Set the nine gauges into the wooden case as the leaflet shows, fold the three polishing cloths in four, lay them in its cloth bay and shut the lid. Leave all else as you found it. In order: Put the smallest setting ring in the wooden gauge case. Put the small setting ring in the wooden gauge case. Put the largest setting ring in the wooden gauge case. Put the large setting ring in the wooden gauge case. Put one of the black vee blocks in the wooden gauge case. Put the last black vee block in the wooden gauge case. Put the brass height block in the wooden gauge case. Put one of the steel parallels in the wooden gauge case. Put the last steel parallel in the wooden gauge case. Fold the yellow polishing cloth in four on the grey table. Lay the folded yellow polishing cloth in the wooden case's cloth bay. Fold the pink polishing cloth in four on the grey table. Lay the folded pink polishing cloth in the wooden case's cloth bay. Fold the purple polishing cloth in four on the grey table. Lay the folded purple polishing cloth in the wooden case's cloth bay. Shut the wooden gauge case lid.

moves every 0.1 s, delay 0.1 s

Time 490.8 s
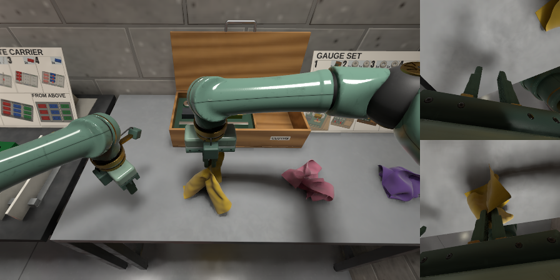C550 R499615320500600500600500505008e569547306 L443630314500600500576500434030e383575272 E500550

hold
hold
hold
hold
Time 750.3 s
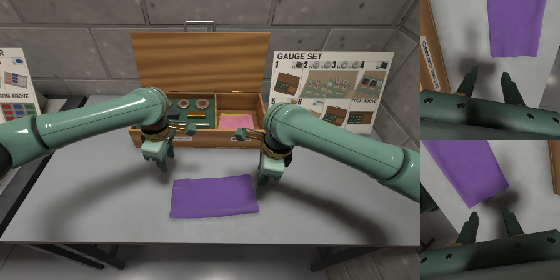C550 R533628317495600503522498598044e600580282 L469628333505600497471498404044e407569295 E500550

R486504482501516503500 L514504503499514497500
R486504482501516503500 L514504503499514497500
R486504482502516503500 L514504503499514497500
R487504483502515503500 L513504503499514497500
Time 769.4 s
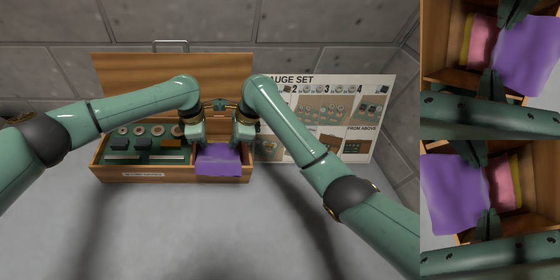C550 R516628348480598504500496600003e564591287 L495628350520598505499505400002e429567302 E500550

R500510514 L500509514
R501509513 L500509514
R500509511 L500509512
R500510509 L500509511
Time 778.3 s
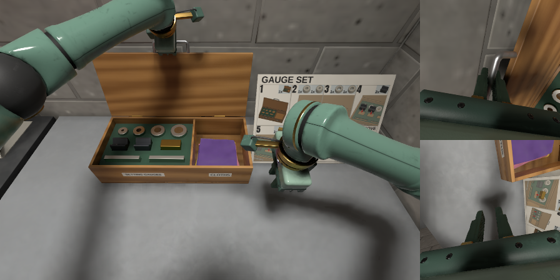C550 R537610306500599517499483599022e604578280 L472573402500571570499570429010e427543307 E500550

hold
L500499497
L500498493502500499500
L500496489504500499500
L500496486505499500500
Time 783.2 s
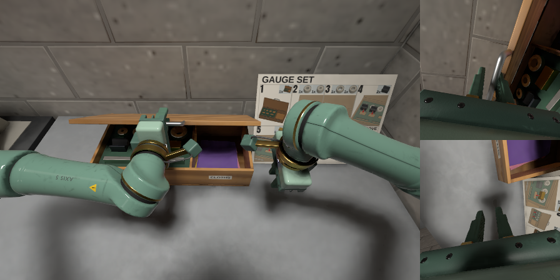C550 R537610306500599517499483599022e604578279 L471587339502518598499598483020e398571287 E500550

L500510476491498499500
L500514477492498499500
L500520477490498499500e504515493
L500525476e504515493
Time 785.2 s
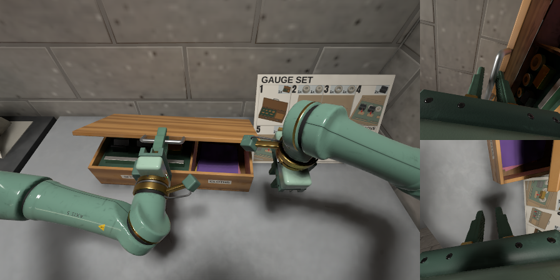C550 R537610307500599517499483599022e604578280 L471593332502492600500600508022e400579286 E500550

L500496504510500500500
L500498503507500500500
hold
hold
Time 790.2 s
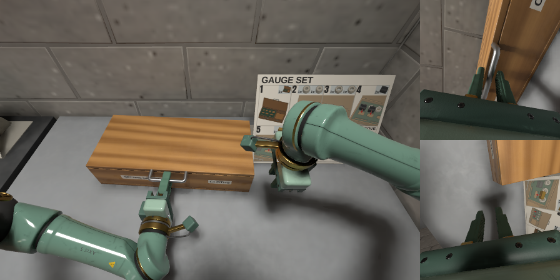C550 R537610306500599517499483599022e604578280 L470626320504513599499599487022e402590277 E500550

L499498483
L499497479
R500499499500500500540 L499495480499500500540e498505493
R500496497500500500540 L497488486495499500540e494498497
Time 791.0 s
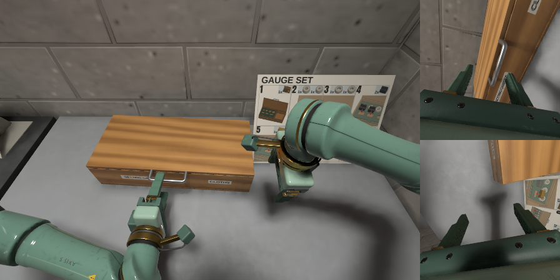C550 R537607305500599517499483599110e605575282 L468617311502527596499596473062e397589273 E500550

R500491494 L499493499497500500540
R500494496 L500498500500500500521
hold
L500500500
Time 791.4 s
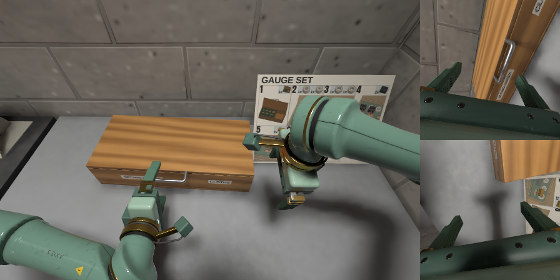C550 R537604303500599517499483599109e605572283 L468614310502532595499595468110e396589273 E500550

hold
hold
hold
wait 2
B491500500
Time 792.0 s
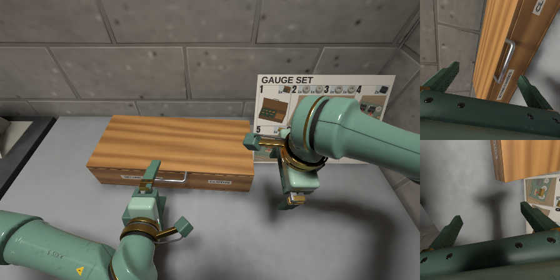C550 R537604303500599517499483599109e605572283 L468615310502532595499595468110e396589273 E500550

B475500500
B460500500
B452500500
B452500500
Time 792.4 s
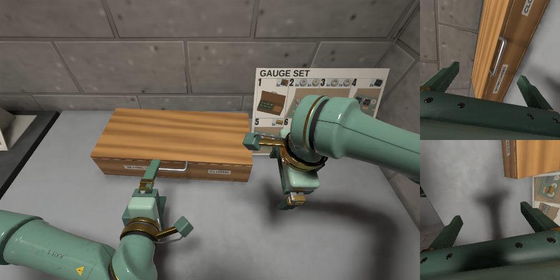C550 R537604303500599517499483599109e605572284 L468614311502532595499595468110e396589274 E500550

B459500500
B473500500
hold
hold
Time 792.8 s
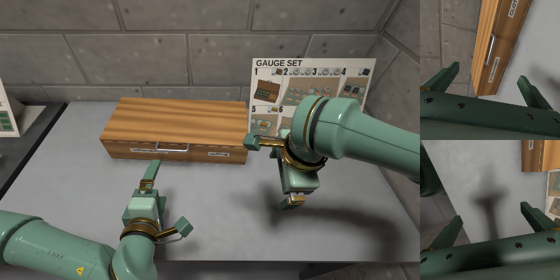C550 R537604303500598517499483598109e605572284 L468614311502532595499595468110e396589274 E500550

hold
hold
hold
hold
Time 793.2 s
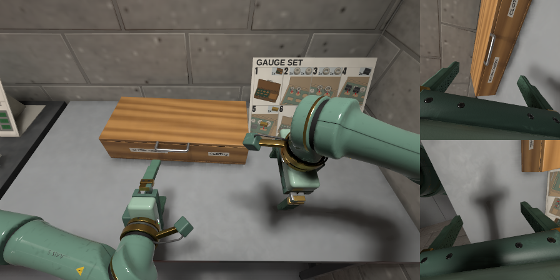C550 R537604303500599517499483599109e605572283 L468614310502532595499595468110e396589274 E500550

hold
hold
hold
hold
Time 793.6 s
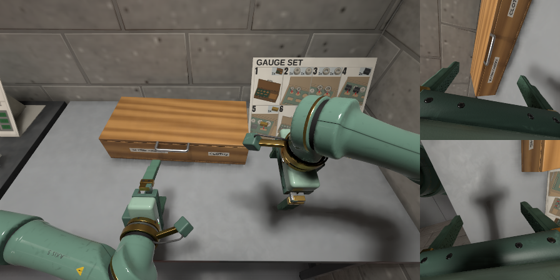C550 R537604303500599517499483599109e605572283 L468615310502532595499595468110e396589273 E500550

hold
hold
hold
hold
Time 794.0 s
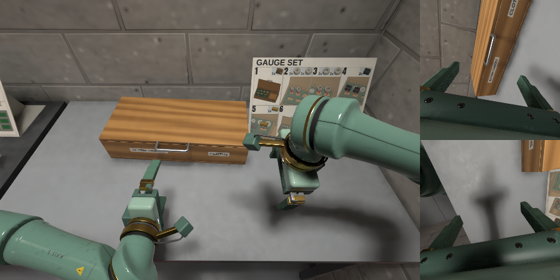C550 R537604303500599517499483599109e605572283 L468615310502532595499595468110e396589273 E500550

hold
hold
hold
hold
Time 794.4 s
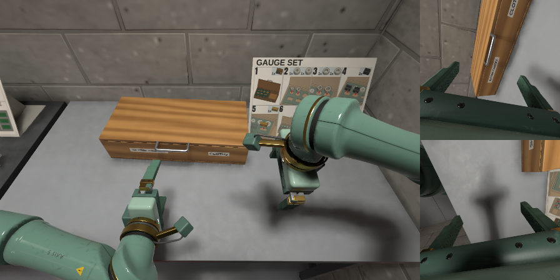C550 R537604303500599517499483599109e605572283 L468615310502532595499595468110e396589273 E500550

done
